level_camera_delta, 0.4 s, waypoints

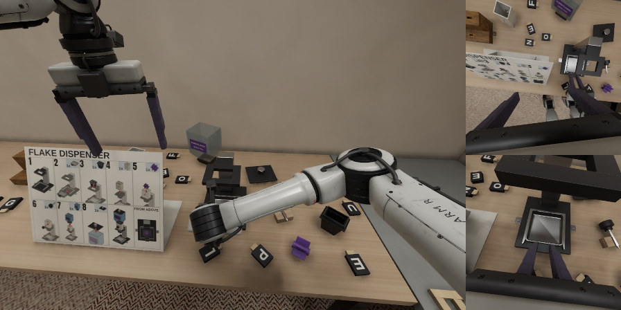R -37 524 337, 4 84 54, 100 0 -7, 31. L -228 221 334, 0 100 0, 98 0 19, 128. Base. Camera 561, 0 59 80, 100 0 0

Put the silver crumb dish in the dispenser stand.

R500500500500500500513 B500500500
